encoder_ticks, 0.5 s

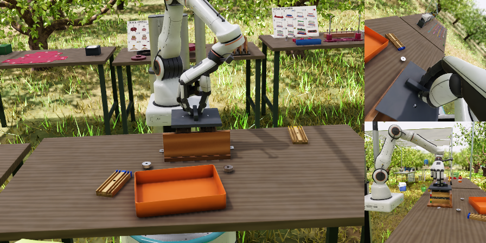R joints -30 13 103 -64 103 96, 523 120 162, 0 0 -100, 2 -100 0, 10, tips 22 52 177, 34 83 178, 9 84 178, -14 57 86, -30 57 77. Torso joints 482. Base. Camera 2033 118 667, -94 -3 -34, -2 100 -5
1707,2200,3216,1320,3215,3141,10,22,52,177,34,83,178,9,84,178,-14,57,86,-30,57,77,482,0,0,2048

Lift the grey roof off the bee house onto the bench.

1708,2188,3197,1304,3250,3107,0,24,78,167,31,68,172,8,71,172,-15,59,80,-30,59,73,483,0,0,2048
